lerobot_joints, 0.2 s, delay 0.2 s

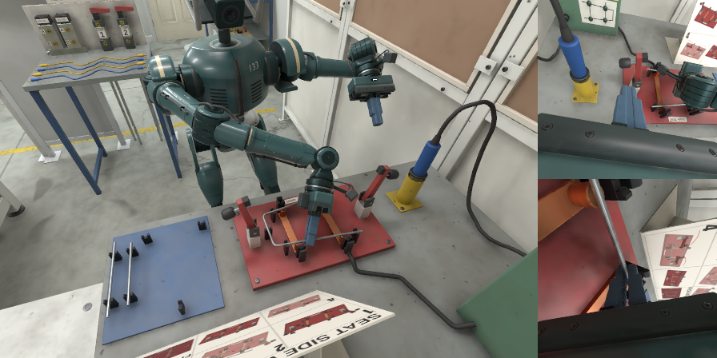R joints 94 -13 -112 51 -123 87 0, 634 10 48, 62 -47 -62, 65 -13 75, 5. L joints 60 74 -30 129 -109 75 36, 473 282 234, 80 -20 -57, -24 -97 0, 0. Torso joints 263. Base. Camera 940 -231 635, -65 28 -70, 39 92 0
{"right_j1.pos": 94.2, "right_j2.pos": -13.4, "right_j3.pos": -111.5, "right_j4.pos": 50.9, "right_j5.pos": -122.9, "right_j6.pos": 87.4, "right_j7.pos": -0.4, "right_grip.pos": 5, "left_j1.pos": 60.3, "left_j2.pos": 73.8, "left_j3.pos": -29.6, "left_j4.pos": 129.0, "left_j5.pos": -109.2, "left_j6.pos": 74.8, "left_j7.pos": 36.3, "left_grip.pos": 0, "t1.pos": 262.9, "forward.pos": 0.0, "left.pos": 0.0, "turn_left.pos": 0.0}

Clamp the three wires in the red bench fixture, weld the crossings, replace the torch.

{"right_j1.pos": 94.2, "right_j2.pos": -13.5, "right_j3.pos": -111.6, "right_j4.pos": 50.8, "right_j5.pos": -122.9, "right_j6.pos": 87.3, "right_j7.pos": -0.3, "right_grip.pos": 22, "left_j1.pos": 60.3, "left_j2.pos": 73.8, "left_j3.pos": -29.6, "left_j4.pos": 129.0, "left_j5.pos": -109.2, "left_j6.pos": 74.7, "left_j7.pos": 36.3, "left_grip.pos": 1, "t1.pos": 263.0, "forward.pos": 0.0, "left.pos": 0.0, "turn_left.pos": 0.0}
